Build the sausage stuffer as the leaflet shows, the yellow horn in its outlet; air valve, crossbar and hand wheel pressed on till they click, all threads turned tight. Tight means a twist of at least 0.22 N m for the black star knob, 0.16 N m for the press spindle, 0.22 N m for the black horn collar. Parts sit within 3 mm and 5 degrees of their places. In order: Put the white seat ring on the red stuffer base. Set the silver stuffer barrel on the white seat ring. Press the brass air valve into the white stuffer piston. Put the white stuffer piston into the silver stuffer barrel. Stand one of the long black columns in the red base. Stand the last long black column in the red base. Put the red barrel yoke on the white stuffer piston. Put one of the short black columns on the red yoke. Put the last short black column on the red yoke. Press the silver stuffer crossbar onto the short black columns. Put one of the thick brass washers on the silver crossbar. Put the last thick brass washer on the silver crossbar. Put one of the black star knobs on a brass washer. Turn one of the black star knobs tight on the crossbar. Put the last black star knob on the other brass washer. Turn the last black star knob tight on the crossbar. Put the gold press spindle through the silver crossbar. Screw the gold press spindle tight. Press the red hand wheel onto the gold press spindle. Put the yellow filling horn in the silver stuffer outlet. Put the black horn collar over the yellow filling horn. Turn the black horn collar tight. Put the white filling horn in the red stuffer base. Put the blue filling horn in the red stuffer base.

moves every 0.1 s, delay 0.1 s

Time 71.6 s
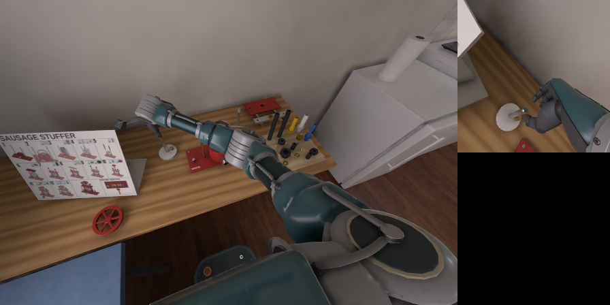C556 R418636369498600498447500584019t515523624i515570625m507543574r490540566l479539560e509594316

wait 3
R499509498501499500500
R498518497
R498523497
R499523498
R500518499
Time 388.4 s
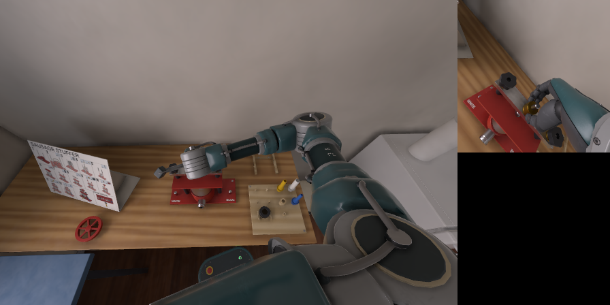C556 R463642327498600499479501598021t514527624i524563625m507563625r490543556l478542551e548588323

R499501499501532499500t507533487e470517496
R499501498501524499500
R500501498500511499500t511533487i497487495
R500501499500503499500
hold
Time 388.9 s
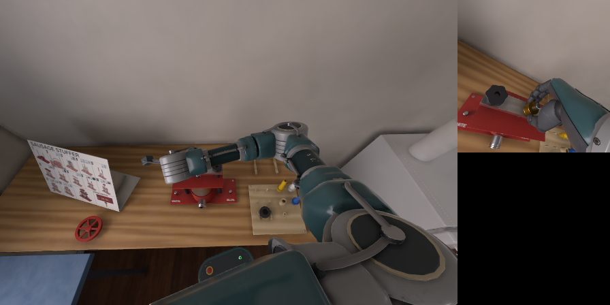C556 R463641327498600499518501598021t510528624i524563625m508564625r490543556l478542551e541592322

Rt512531488i497488495
Rt506516496i499494498m499492497
Rt499500500i501500500m500499500
Rt500499500i500501500m500501500
Rt500499500i500502500m500502500
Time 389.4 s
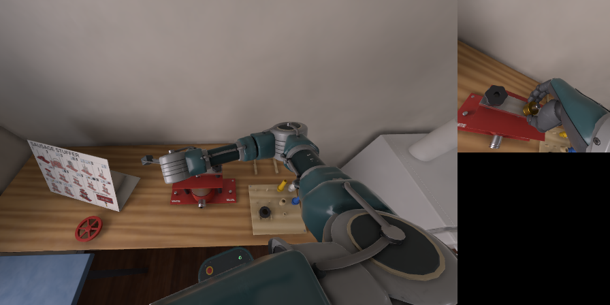C556 R463641327498600499518501598023t510526624i525563625m507565625r490543556l478542551e540593322

R500501498500492499500t501499500i499503500m500502500
R499500499500478499500t501498500i500503500m500503500
R499500500500465500500t503493500i500508500m500508500r500500503l500499501e531480506
R500500500500454500500t504493500m499507500r500499504l501498505
R500500499500448500500t504496500i499506501r500496505l500498504e545471502
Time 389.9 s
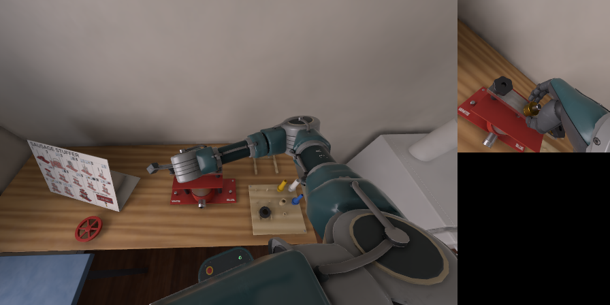C556 R463642327499600499471501596038t512519624i525571625m507573625r490543558l478541552e552585323

R499499498500446501500t503502500i499501501m499500500r500498506l501498506
R498499498500451501500t501507500i499496500m500495500r500498506l500499505
R499499499500460501500i500495500m500495500r500500505e521473501
R499499500500474501500i500495500m500495500
R499499500500488501500t500504500i500496500m500495500
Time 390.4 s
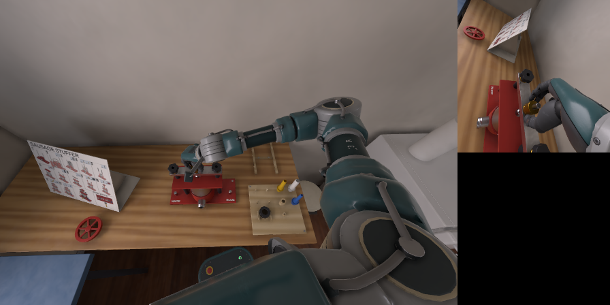C556 R463642326498600499412499547031t515523624i524569625m507569625r490540566l478539559e565572324

R499499499t500499500i500495500m500495500
Ri500495500m500495500
Ri500495500m500495500
Ri500499500m500495500
Rm500495500
Rt500509499i499495499m500497499r500500499
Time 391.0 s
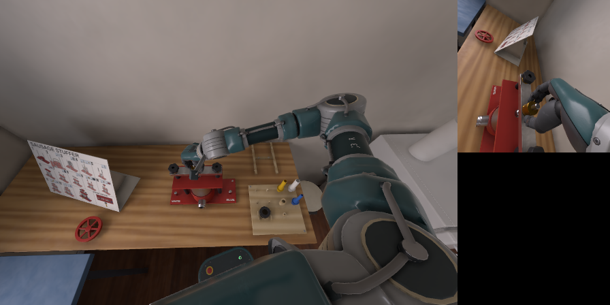C556 R463642327498600499411498545026t515522624i524564626m507562626r490540566l478539559e566571324

R500500498t502521495i499489497m499492496r500500497l501501498
hold
Rt502522493i498489496m499490495r500500497l501501497
R500500498t502523493i498488496r500500497
Rt502525492i497486495m500488495r500500497l500500498
Rt502525492i498485495r500500497l500500498
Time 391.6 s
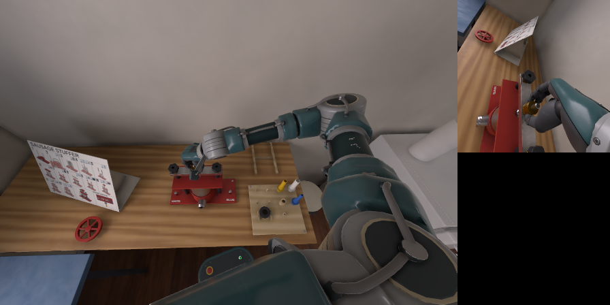C556 R463642326498600499411498545022t515525624i524563626m506561625r490540563l479540556e566572323

Rt502526492r500500497l500500498
Rt502528491i497484495m499487494l500501498
R499500498500503499500t503531489i497482494m499485493r500501497l500501498
R499500498500513499500t503533487i496481493m499484492l500501498
R500500498500523500500l500501498
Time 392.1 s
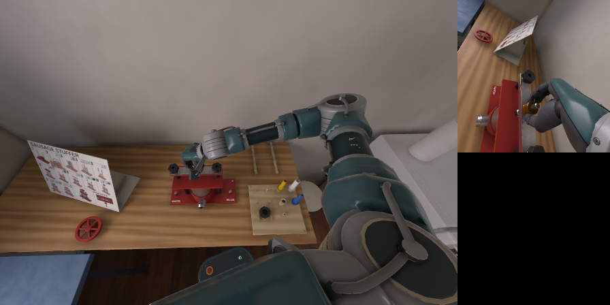C556 R463642326498600499411499546021t515525624i524563626m507561625r490540559l479541553e565572323

R500500498500528500500i496482493m498484492r499501499
R500501498501529500500e485516500
R501500499501529499500t511533488m497482491r499501499
R501500499500527499500t514532488r500501499
R501500499500521499500t516532488m499481491r500502499
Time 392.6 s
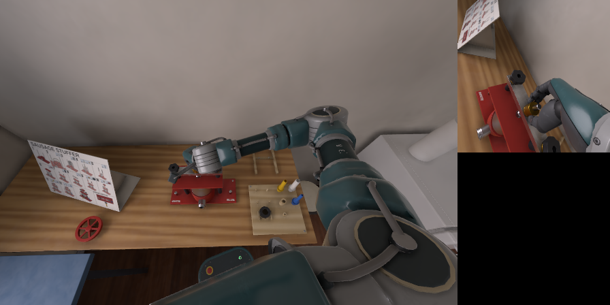C556 R463642326498600499443499582020t506527623i524560625m506562625r490542557l478542551e559581323

R500499499500495500500
Rt518532488
hold
Ri496481492
hold
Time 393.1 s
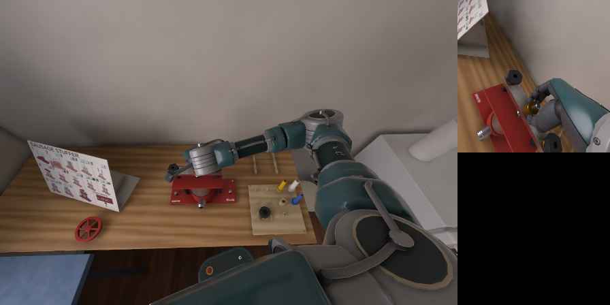C556 R463642326498600499447500585020t510526624i525561626m505561625r490543556l478542551e559582322

R499500498500502500500
R499500498500506500500t515533487m500483492
R499499498501510500500
R499499498501508499500t516533486i495481492
Re496499502
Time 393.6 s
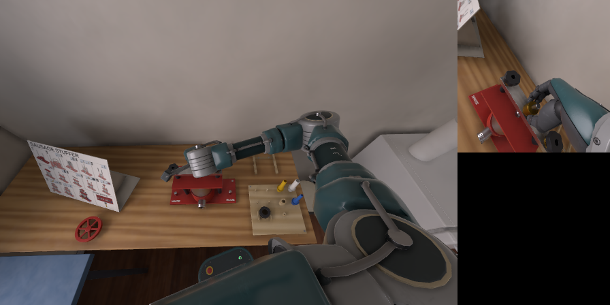C556 R463642327498600500454499589020t509526624i526561625m507561625r490543556l478542551e557584322

Rt518534487m498482491
hold
Rt519534486m499483491
hold
Rt514525493i497486495m501489495
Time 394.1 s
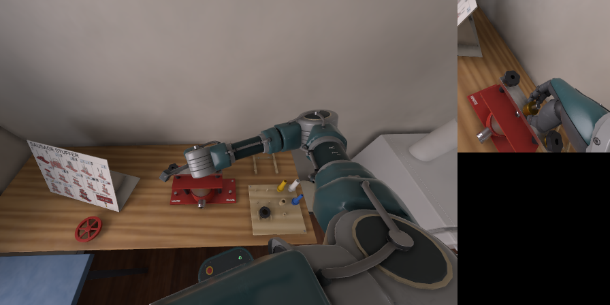C556 R463642327498600500455499589019t510526624i525561625m506560625r490543556l478542551e556583323

R498500497t504507499i499496499m499496499
Rt499500500i500501500m498500500
R498500497t499499500m499501500
Rt500498500i500502500m499502500
Rt501498500i500502500m499502500
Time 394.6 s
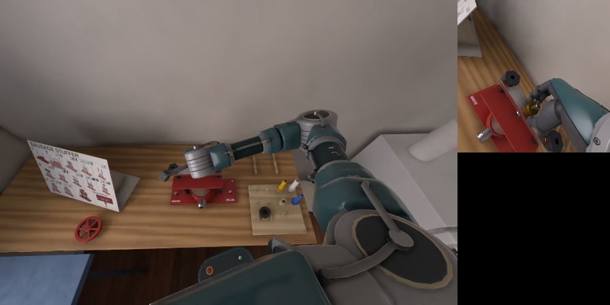C556 R463642326498600500456499590023t508524624i525563626m504562626r490543556l478542551e556583323

Rt503495500i500507500m499507500r500499502l500499501
Rt504493500i499510499m501513499r500498504l500498503
R500500499500500500500t504496500m502512499r500496505l501497504
Rt504499501m502506500r500499506l501499505
Rt503501500r500500504
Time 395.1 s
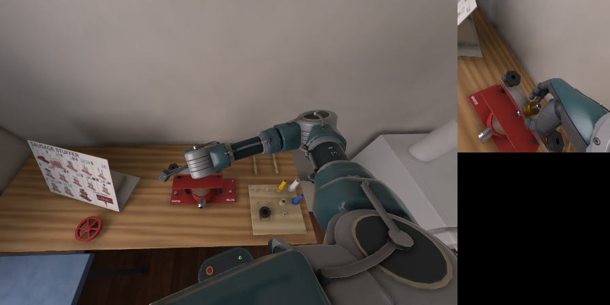C556 R463642326498600499456500590041t513518624i524574625m505575625r490540561l479539555e556583323

R499499499m501499500r500501503l500500503
Rt501501500i500500501m501499500r500500502
R498499499r500500502l500500502
R498499499
Rr500500502
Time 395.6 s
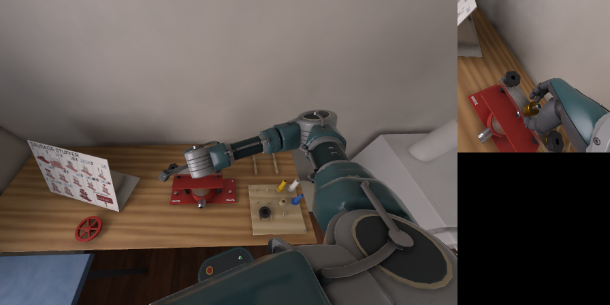C556 R463642326498600499456500590040t515519624i524574626m506574625r490541565l478539559e556583323

R499499499
hold
Rt500501500i500498500m500499500
Rt500505500i500494500m500495500
Ri500494500
Rt500505500i500493500m500495500
Rt500499500i500493500m500495500
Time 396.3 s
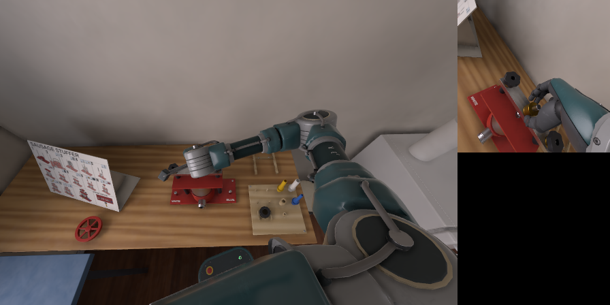C556 R462642327498600499456500590032t515522625i524569626m506570625r490541566l478540559e555583323

Ri500493500m500495500
Ri500493500m500495500
Ri500493500m500495500
Ri499498499m500495500
Ri499499499m500495500
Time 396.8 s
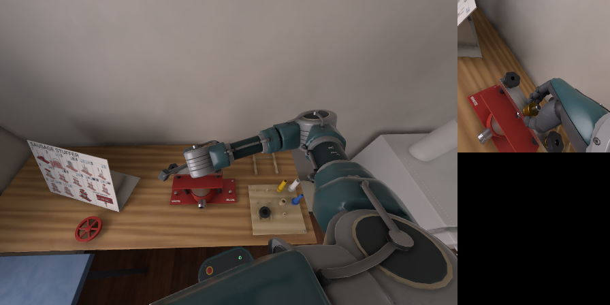C556 R462642327498600500456500590026t515521625i524560626m506562626r490541566l478540559e555583323

Rt501511498i498493498m500496498r500500499
Rt502525494i498485496m499491495r500500497l501500498
R500502498t504537487i497479492m499484491
R500506498r500500497l501500497
R500509498t503530490i496484493m500487494r500500497
